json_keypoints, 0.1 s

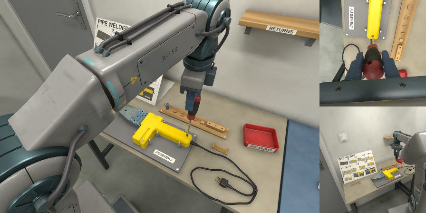R 489 -29 221, -1 0 -100, 92 38 -1, 33. Camera 192 -193 567, 49 46 -74, 67 -74 -3
{"arm": {"points": [490.0, -29.7, 341.4, 464.4, -39.4, 221.6, 513.2, -19.2, 221.2]}}

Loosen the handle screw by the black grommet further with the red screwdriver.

{"arm": {"points": [493.1, -29.3, 338.3, 471.0, -27.4, 218.4, 514.4, -32.1, 218.3]}}
